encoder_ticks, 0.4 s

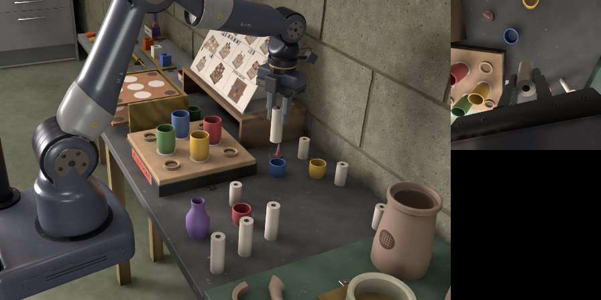R joints 6 35 69 0 76 -23, 560 -53 204, 0 0 -100, 30 -96 0, 28. Torso joints 431. Base. Camera -187 -949 760, 48 72 -49, 84 -54 3
2117,2448,2838,2047,2909,1783,28,431,0,0,2048

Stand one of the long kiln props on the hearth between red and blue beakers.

1992,2421,2839,2050,2935,1907,24,431,0,0,2048
